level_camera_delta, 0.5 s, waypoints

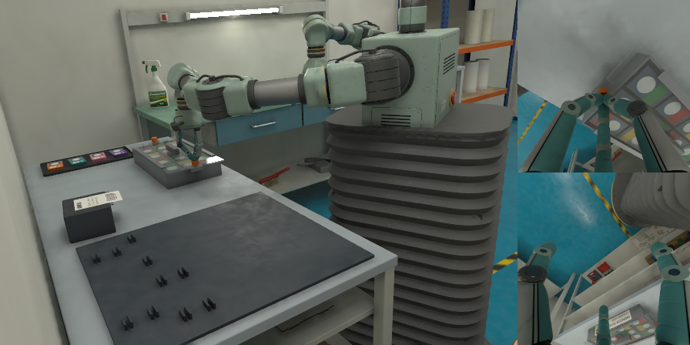R 183 279 1459, 0 100 0, -62 -1 -79, 142, tips 0 -82 147, 71 41 147, -71 41 147. L -234 381 1261, 0 100 0, -98 0 -21, 0, tips 0 7 148, 7 -4 148, -7 -4 148. Base. Camera 478, -3 34 94, 100 8 0

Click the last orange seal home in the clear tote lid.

R501500500 L501513500t500492496i491506495m509505495 B500500500
